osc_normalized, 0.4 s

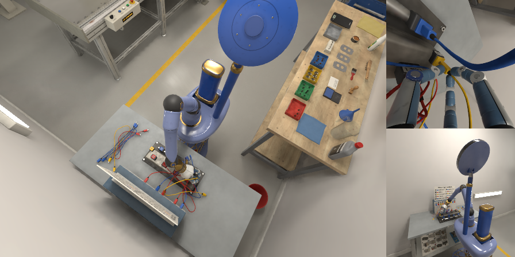R 414 280 134, -10 69 -72, -9 71 70, 10, tips 0 -22 147, 9 3 146, -7 3 145. Base. Camera 592 259 1315, -35 -15 -92, -54 84 7

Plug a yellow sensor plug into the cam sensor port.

[0.006, -0.008, -0.003, 0.000, 0.000, 0.000, 0.91, 0.000, 0.000, 0.000, 0.000, 0.000, 0.000, 0.000, 0.000, 0.000, 0.000, 0.000, 0.000]
